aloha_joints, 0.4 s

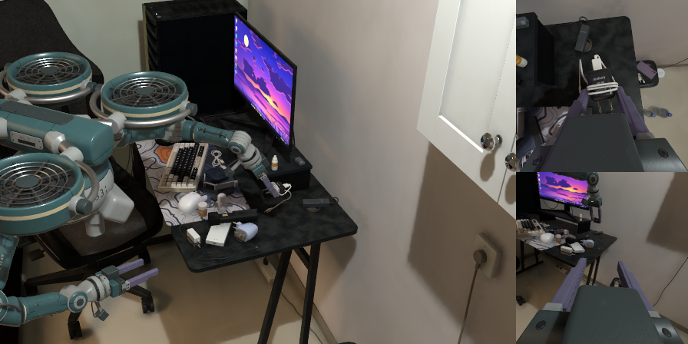R joints 18 60 -71 122 -157 -10 -172, 259 -7 924, 38 92 -14, 93 -37 9, 54. L joints 51 66 -51 71 53 -67 49, 420 518 907, 35 35 -87, 70 -71 0, 47. Torso joints 557. Camera 1054 -1221 2156, -31 78 -54, 92 38 3
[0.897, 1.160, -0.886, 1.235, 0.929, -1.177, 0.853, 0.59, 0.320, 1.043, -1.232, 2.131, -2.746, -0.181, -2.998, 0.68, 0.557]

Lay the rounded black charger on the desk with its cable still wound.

[0.845, 0.936, -0.939, 1.091, 0.769, -1.072, 0.979, 0.48, 0.320, 1.043, -1.233, 2.129, -2.746, -0.183, -2.998, 0.68, 0.557]
